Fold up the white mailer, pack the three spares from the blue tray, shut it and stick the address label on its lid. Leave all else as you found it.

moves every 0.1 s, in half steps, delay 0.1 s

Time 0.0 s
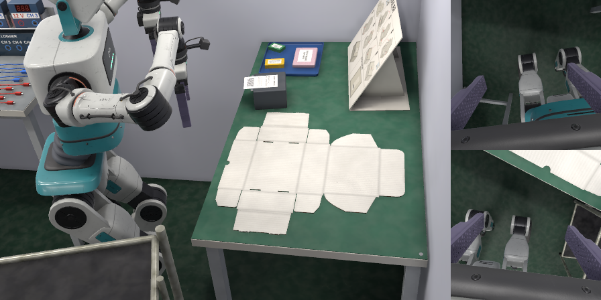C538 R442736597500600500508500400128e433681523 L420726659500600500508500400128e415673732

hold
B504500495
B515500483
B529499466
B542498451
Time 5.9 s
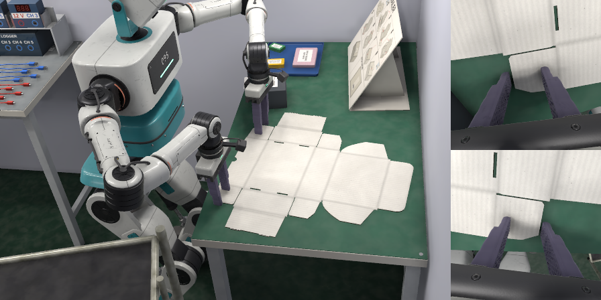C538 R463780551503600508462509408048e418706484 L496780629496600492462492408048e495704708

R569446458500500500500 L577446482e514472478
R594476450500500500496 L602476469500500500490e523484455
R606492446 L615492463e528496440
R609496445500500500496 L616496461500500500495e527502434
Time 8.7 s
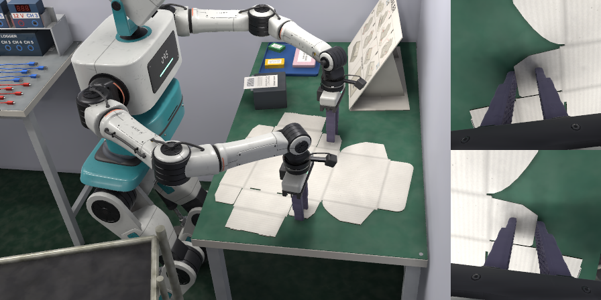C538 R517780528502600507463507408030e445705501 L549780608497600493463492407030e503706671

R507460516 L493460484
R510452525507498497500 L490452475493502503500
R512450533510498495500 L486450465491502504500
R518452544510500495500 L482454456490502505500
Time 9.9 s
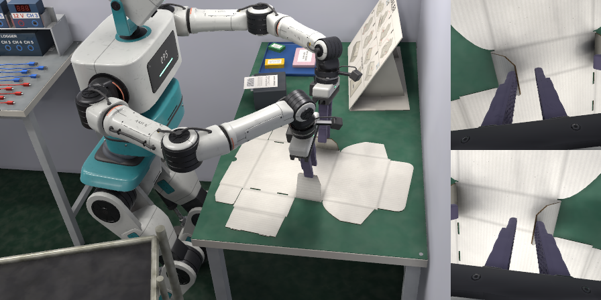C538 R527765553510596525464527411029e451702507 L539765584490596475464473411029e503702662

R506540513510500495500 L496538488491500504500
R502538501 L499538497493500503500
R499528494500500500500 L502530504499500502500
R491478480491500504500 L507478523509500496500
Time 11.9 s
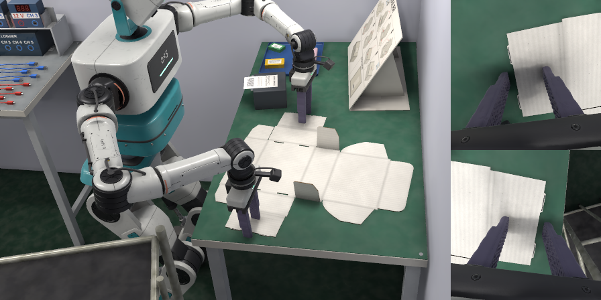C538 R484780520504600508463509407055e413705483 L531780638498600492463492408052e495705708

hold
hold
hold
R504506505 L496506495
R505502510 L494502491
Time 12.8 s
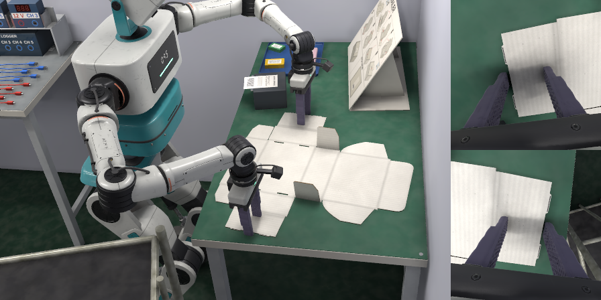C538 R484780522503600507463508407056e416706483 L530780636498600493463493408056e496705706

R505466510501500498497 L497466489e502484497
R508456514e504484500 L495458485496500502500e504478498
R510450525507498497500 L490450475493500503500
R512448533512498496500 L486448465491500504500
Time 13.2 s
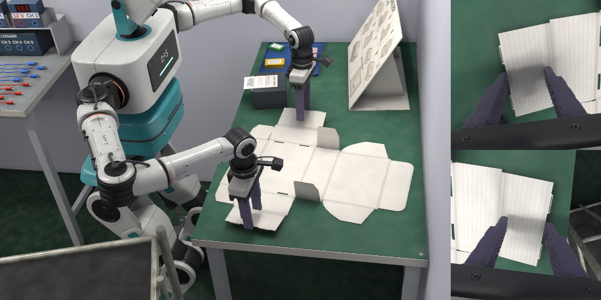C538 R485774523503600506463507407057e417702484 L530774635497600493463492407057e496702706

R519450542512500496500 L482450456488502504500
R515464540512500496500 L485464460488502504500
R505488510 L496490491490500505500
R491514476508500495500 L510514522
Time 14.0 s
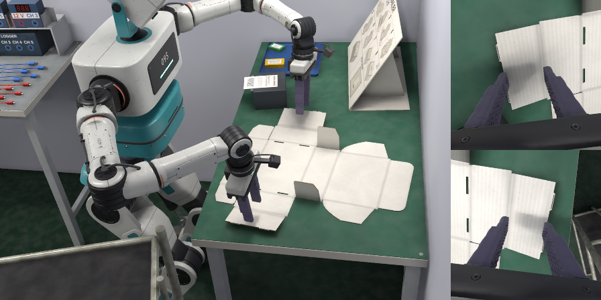C538 R485769524506598516464518409054e412703482 L529769634494599484464483408055e494703710

R504510509 L495510490
R509460527 L491460473
R518422547e534470509 L482420453e505486492
R526404568 L474402432
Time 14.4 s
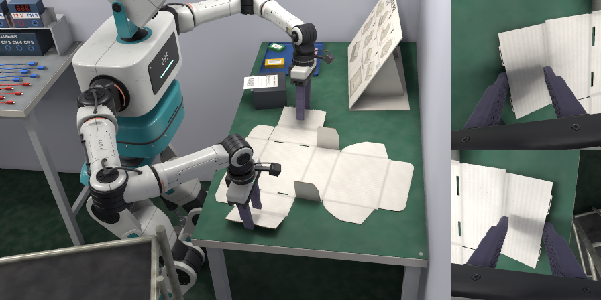C538 R485773524506599516463517409055e412704482 L529773634494599484464483408056e494704709

R533406584504500498500 L467408416496502502500
R536418593509500496500 L462418406492500505500e521444443
R539436597512500496500 L459436404490500505500e518452445
R539456597512500496500 L461456403488500504500
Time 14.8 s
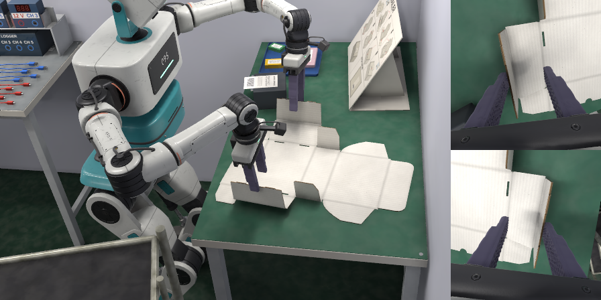C538 R492754540507598518464520409054e424697487 L523754618493598482464480409056e499696699

R538478594513500494500 L462480406485500505500
R537494589513500494491 L466494411484500507489
R530512577513500494500 L470510423487500506500
R521518553509500496496 L479518447491500504494
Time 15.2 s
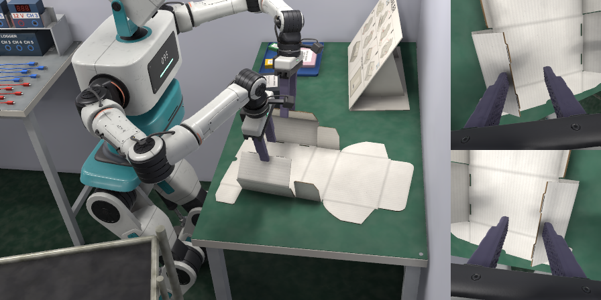C538 R500748561511596527465529411054e437695494 L515748597489596473465471411055e502694687

R491500476500500500500 L510500525501500498500
R462482399491500504510 L541482601510500495509
R447496369485500505500 L551494630516500493500
R446522375484500507500 L546522627518500494500
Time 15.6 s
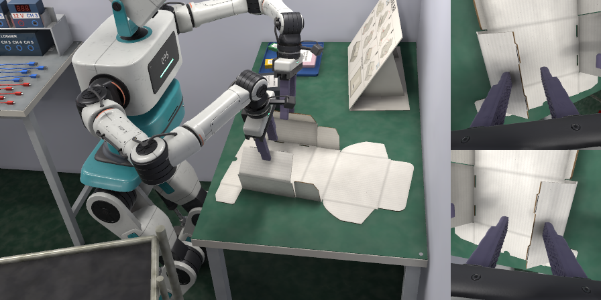C538 R500748561511595528465530412055e434696492 L515748597489595472465470411046e501695690

R440530392484500507500e423498464 L531532621515500495500e476500570
R430524416487500506495 L505524609511500497495
R412516467 L458516582508500498500
R401518516495500504489 L419518555507500497489
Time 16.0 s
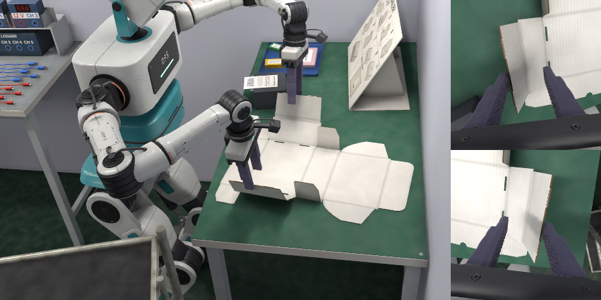C538 R486752534507598517464518409055e417696484 L522752627494598483464481409055e496695706

R400524539493500503500 L399524538506500499500
R410534546493500503478 L402534529507500500479
R443564547492500505500 L426562506508500498500
R476588542492500505497 L455588486508500498497e515522479
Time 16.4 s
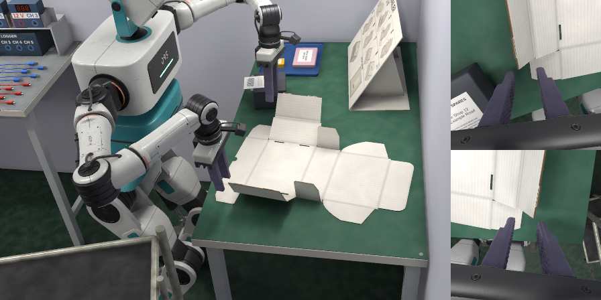C538 R467757539506599513463515408034e406698481 L505757636495599486464485408034e489697718

R497584531495498504500e542524512 L477586481507502500500
R502568520498498503500e531522510 L488568485
R502556513e519522507 L493556489
R501550506e508516503 L497550493
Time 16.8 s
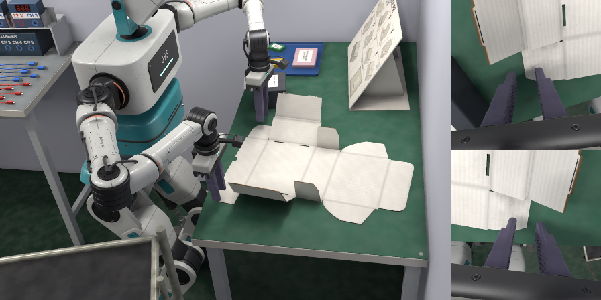C538 R462775547503600508464509407030e413703483 L496775633497600492463491408030e492701713

R502528501e502508501 L500526496
R502508501 L498508499
hold
hold
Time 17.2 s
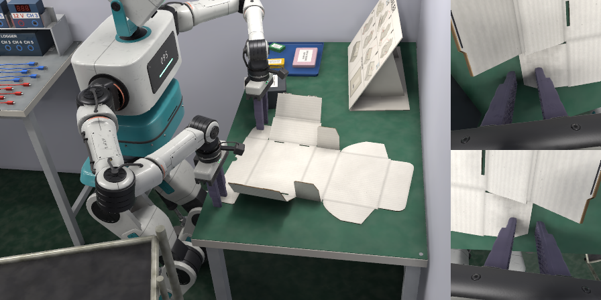C538 R462781548503600508464508407030e415705483 L496781633497600492463492408030e493705712

R505506510 L499506494
R510502518 L499502490
R512502522 L497502486
R510500518 L496500483
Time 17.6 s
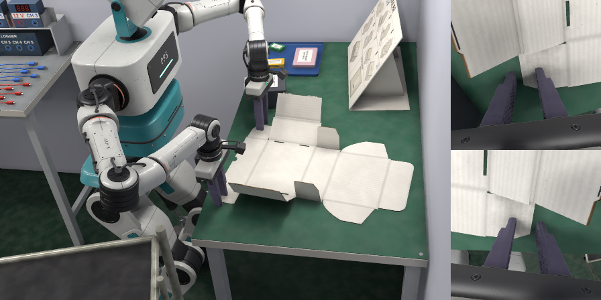C538 R462781549503600507463507407031e417706484 L496781632497600493463493407031e493705711

R506492513 L495492485
R503482507 L498482492
R504470509 L496470488
R505460515 L493460484
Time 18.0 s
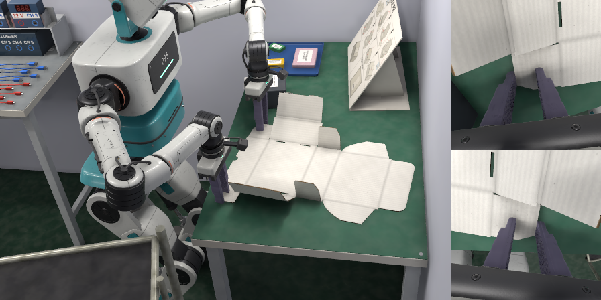C538 R464779551502600507463508407031e419706485 L496779631497600493463492407031e494704710

R509452524507500497500 L490452478493500503500
R513450532510500495500 L487450468491500504500
R518454544512500496500 L482454456488500504500
R521462550512500496500 L481462448488502504500
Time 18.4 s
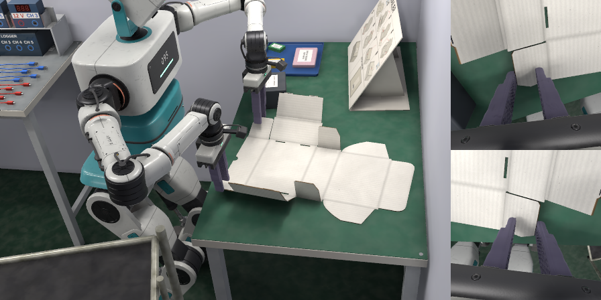C538 R465770554504599509463510408031e421702485 L494770627496600491464490407031e495701708

R524472560513498494500 L476472440485502505500
R527486564516498493500 L473486436484500507500
R527502564516500493500 L475502435484500507500
R526516561515500495500e528510515 L475516438484500507500
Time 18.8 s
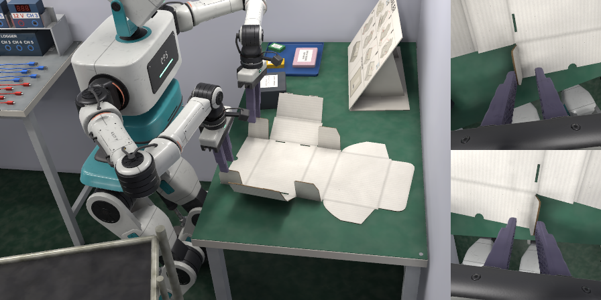C538 R470762566507598517464519409030e428701489 L490762616494598482464481409030e498699702

R522532556515500495500e522518514 L478532444486500508500
R518542547515500495500 L484542454487500506500
R512540531513500494500 L488540469488500504500
R504538512510500495500 L493538489489500503500
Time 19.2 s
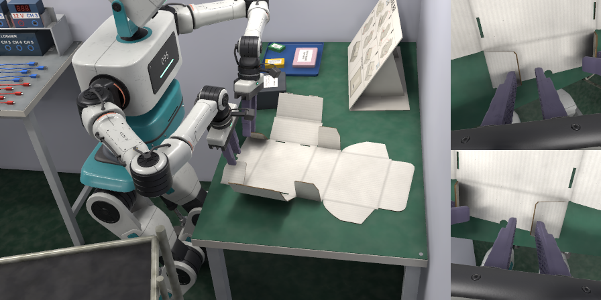C538 R474767577510596526464528411030e434705492 L485767605489596474465472411030e500705697

R502540501 L498540499
R500530496503502499500 L502528504499498502500
R497484486500514504500 L509476512504484505500
R497436479501528510504 L514426523508466510506e499452513
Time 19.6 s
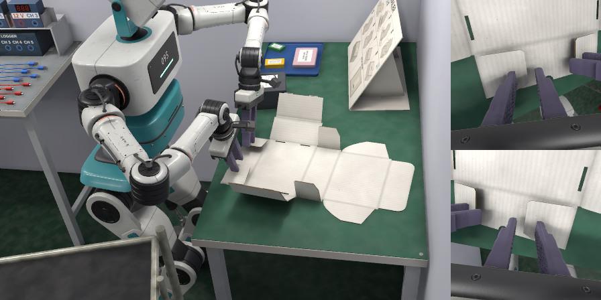C538 R475775579512594532465534413030e431710491 L484775602488594468466466412029e498710699

R505422477500540514500 L515418526511448512500
R515436476504548517512 L514442527514436511514
R529464480507552519500 L512468526514432511500
R537488485510554518508 L510482525514432511522
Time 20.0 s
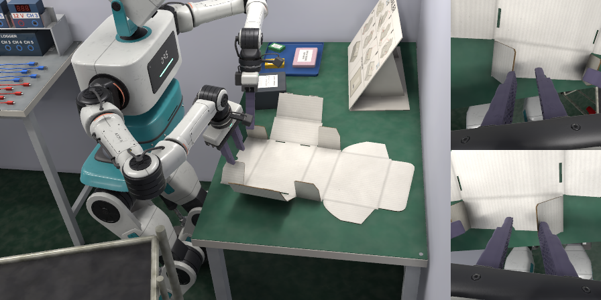C538 R476762574512595530439531427042e430703490 L487761608491596472502472404030e498700701

R542504489513554517500 L510492525514432511500
R546510491513554517510 L509498524514432511508
R547516492511556516500 L508500521514432511500e500480496
R549522497511556516511e515504509 L510500522515430509512e503484492
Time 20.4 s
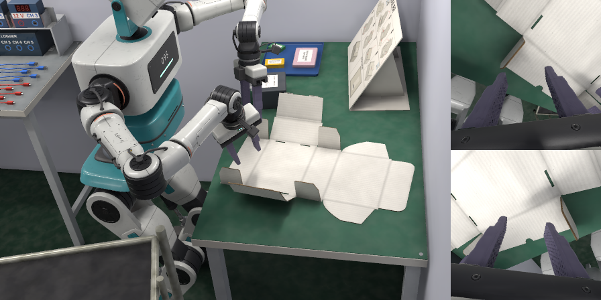C538 R484761572512594533414526456059e431704490 L489758613495597478546483413059e498697702

R549528500510556518500 L510500522515430509500e503490492
R550530503508554517513 L511502521513436510520e500488496
R550540510507554519500 L516510512509454508500e501494494
R550544514507554519506 L520520503507472504500
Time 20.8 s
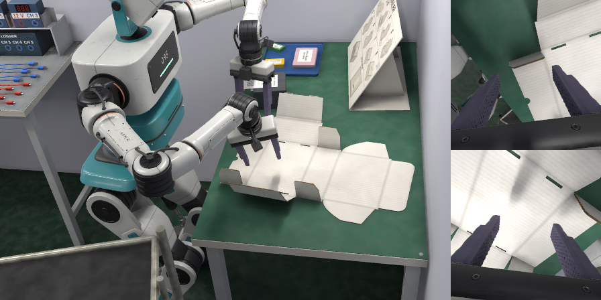C538 R494766571513593535401515498081e435706493 L491758617497599487584496447082e498694701

R540546511508542514500 L512542500503488502500
R526546507505530510500 L503562499
R514540504502516504500 L500570500
R505532503 L500566500
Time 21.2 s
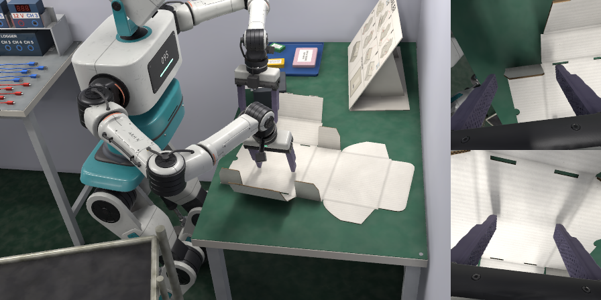C538 R504777574513593535406500535090e441710498 L494767618496599491593501463092e499697700

R500520500 L500540500
hold
hold
hold
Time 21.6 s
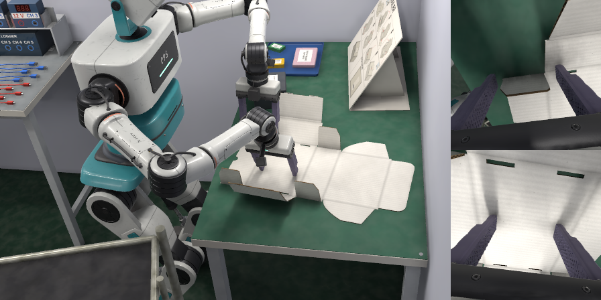C538 R505779574514592535407500537090e441712499 L494776618496599490593500463092e499702700

L501500498
hold
R497518501 L507496497
R497524501 L518488494
R497528501 L524476491
L522464490
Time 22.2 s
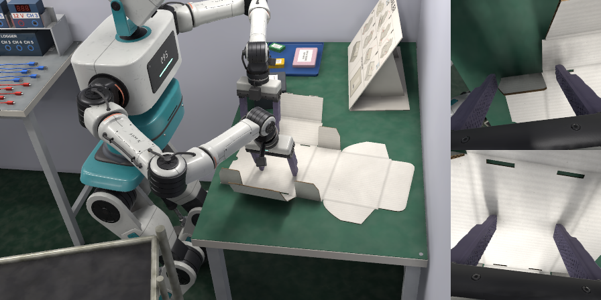C538 R505779574514592535407500537090e441712499 L495775618496599490593500463092e499702699

L529460487
L536460484
L543464480498500499495
L548470476
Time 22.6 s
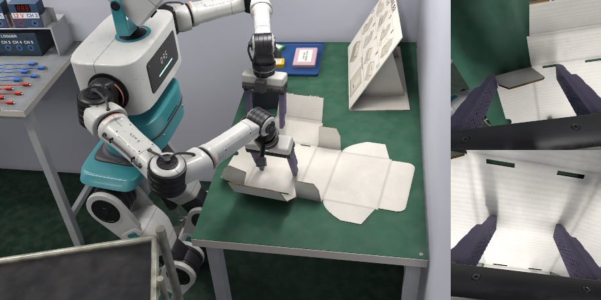C538 R505779574515592535407500538090e441712499 L500767616495599491593501462093e500698697

L552478473499500497491
L555492473
L555506473499500497497
L552516476
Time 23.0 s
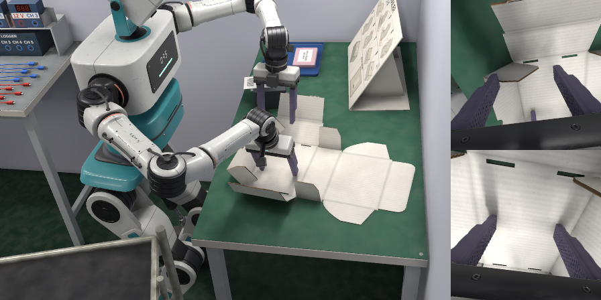C538 R505779574515592535407500538090e441712499 L509761611495599491592501462085e501696691

R497524501 L545524481
R497518501 L538528484
R498492496500498500476 L527526491
R502450489507500497500 L513520498
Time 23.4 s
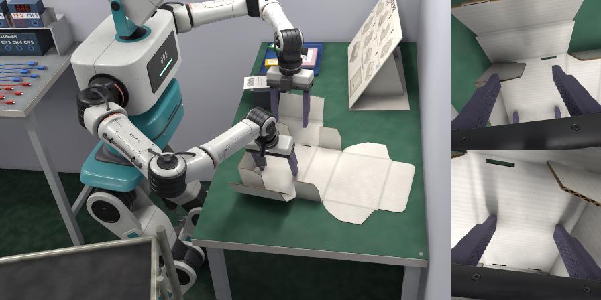C538 R505779574514592535407500538090e441712499 L518763606495599490592501462081e503697685

R500402488513500494500
R491378492516500493500
R471402517513500494500
R441454553 L499514502
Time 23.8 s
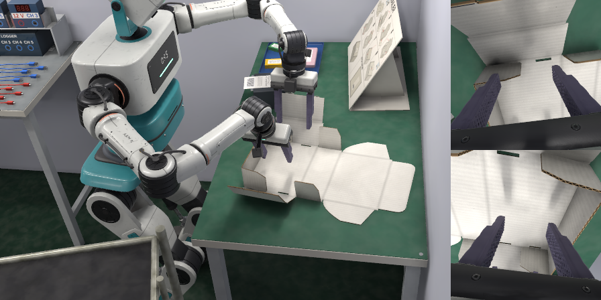C538 R505762572518589542408500538066e436707494 L520763606495599490593501462081e503698684

R433502574
R450532577
R475554562499498502466e530518523
R496568540e524526522 Le497496505
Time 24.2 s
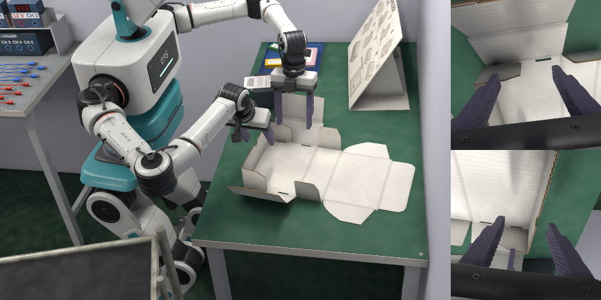C538 R493759585519588544408501538066e437706494 L520763606495599490593501462081e503698684

R505556519502500501460e510524511
R503528507503500499460
R502506501500500500460
R500500500500500500460
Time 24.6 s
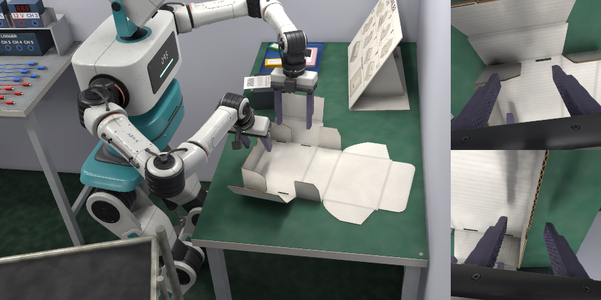C538 R492769591518588545407500538058e440710497 L520763606495599490593501462081e503696684

R500500500500500500474
hold
hold
hold
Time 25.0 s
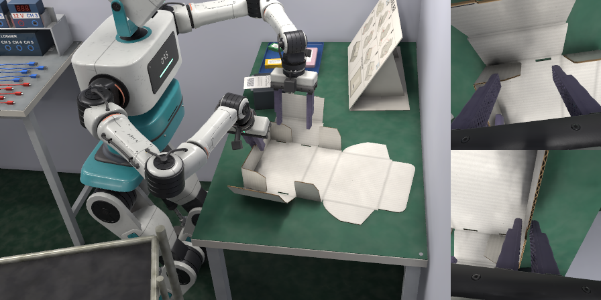C538 R492769591518588545407500538003e440710497 L520763606495599490593501462081e503696684

R503502499
R503508499
R503512499
R503518499
R503520499
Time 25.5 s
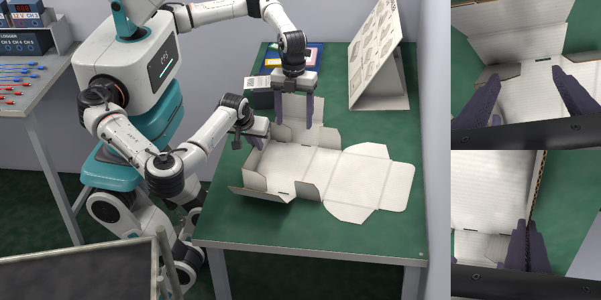C538 R492769591518588545407500538003e440710497 L520763605496599490593500462081e503696684

hold
hold
L527482498500500500503
L559456492500500500508
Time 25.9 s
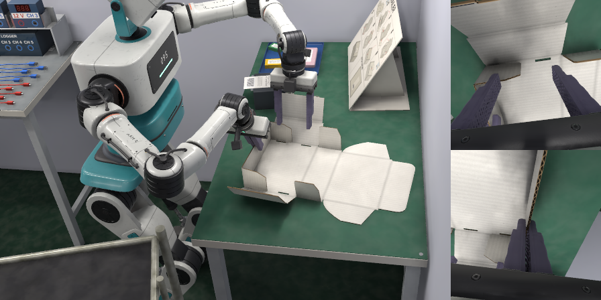C538 R492769591519587545407501538003e440711497 L520763605496599490593500462081e503696684

L586460476
L594488466501500498510
L587516467
L568536474
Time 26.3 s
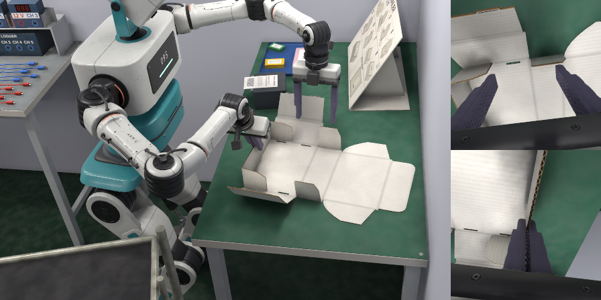C538 R492769591519587545407500538003e440711497 L538757600495599490593501462092e503694673

L540556485
L516568493
L503572499
L502564501
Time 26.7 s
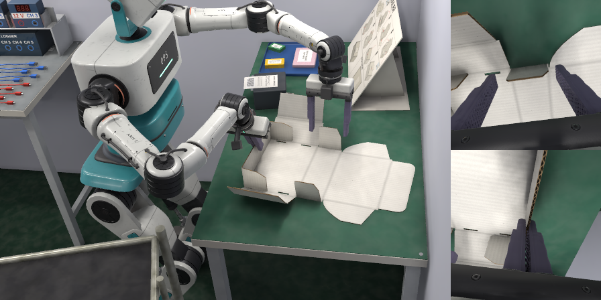C538 R492769591519587545407500538003e440711497 L545769597496599491592500462092e503699664

L495534504
L486500508
L483472508
L481462507
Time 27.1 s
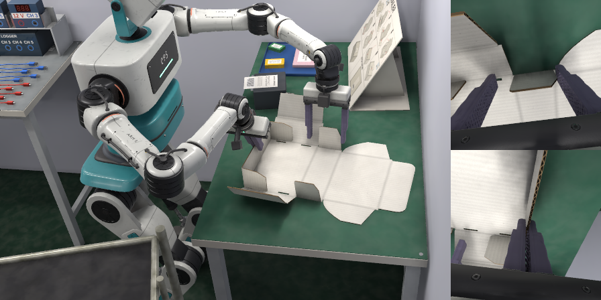C538 R492769591519587545407500538003e440711497 L543773599497599490593499462093e503703666

L470462510501502503500
L464464513501504503495
L457468516499508502500
L452476517499510502491
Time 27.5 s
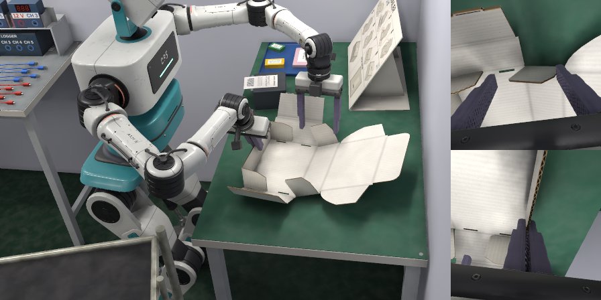C538 R492769591519587545407500538003e440711497 L537765601497599490592499461092e504698672

L448488519501510503500
L445504520502508504497
L446514518504506505500
R502520501499500502517 L449524518
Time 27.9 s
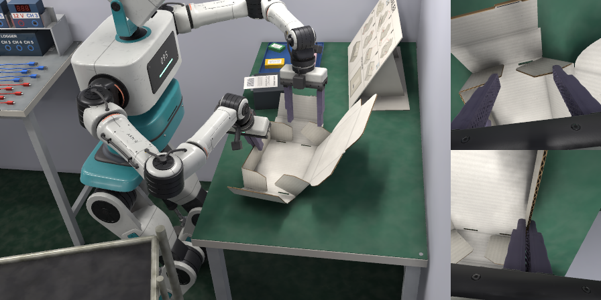C538 R492769591519587545407500538003e440711497 L527760604499599489589496455083e503696681

R502514501 L457530516
R501506498499500502533 L469532516503500507485
R500498496 L485530509
R497480489498496499500 L495524504
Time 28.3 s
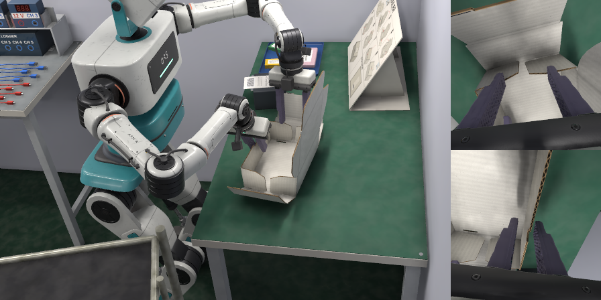C538 R492770591518588545407500538035e440711497 L520763607498599489589496455067e502697687

R491450466485476493500
R489430442472454488500
R494444433469438485500
R501472434468432487504
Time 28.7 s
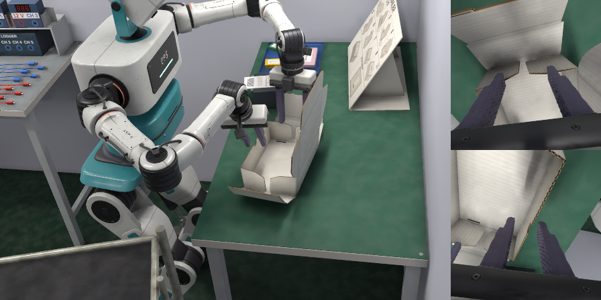C538 R490759582515592537402510515036e439704495 L520763607497599489589497455066e502697686

R508492437467432489500
R512500439467432489506
R512504439468432487500
R514504440468432487507
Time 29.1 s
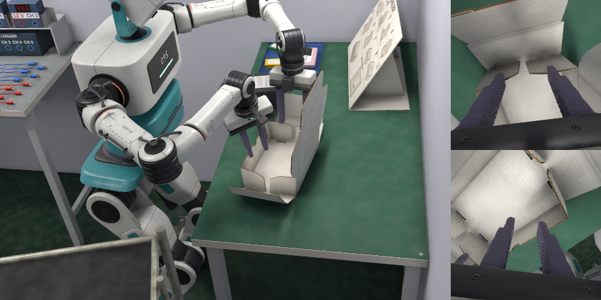C538 R492757568509598520409517461041e440699496 L520763607497599489589498455066e502697686

R514504440468432487500e497478498
R513506442470432488500
R513524449471440489500
R514546459473450490500
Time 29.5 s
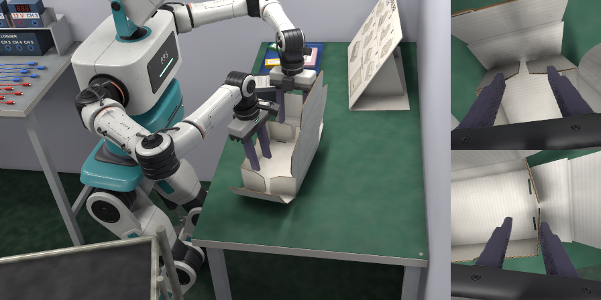C538 R494758556513599502442510419043e439695495 L520763607497599489589498455066e502697686

R513564475479466492500
R511568490487480494500
R506546499492492497500
R504516500
